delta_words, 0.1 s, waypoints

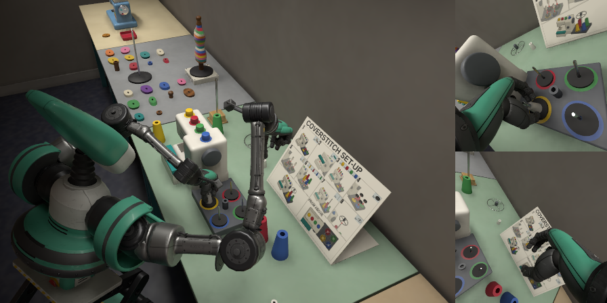R 123 686 848, 1 100 1, 59 -1 81, 38, tips 15 20 124, 24 73 125, 6 73 125, -10 41 66, -22 39 60. L -69 942 907, -1 100 0, -46 0 -89, 29, tips 15 -25 124, 23 -68 125, 7 -68 125, -10 -39 66, -22 -39 59. Base. Camera 1008, 0 63 77, 100 0 0

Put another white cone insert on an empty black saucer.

R down 7 away 8 ccw 1 open 1t500500500i500500500m500500500r500499499l500500500 L up 12 tipaway 0 open 1t500500500i500501500m500501500r500500500l501501501 B500500501
